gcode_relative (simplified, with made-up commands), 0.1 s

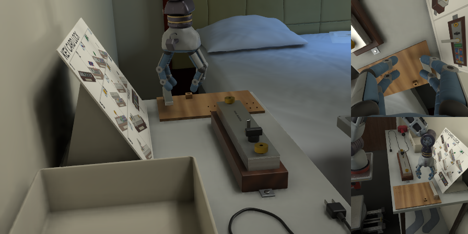R 761 -255 892, 0 -5 -100, 93 -37 1, 47, tips 18 -32 146, 18 31 146, -18 31 146, -18 -31 146. Camera 855 799 1205, -6 -93 -36, -99 9 -5

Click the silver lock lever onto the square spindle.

G91 G1 X8.9 Y-23.6 Z-3.7 A-0.3 B0.3 C5.1 S47.0
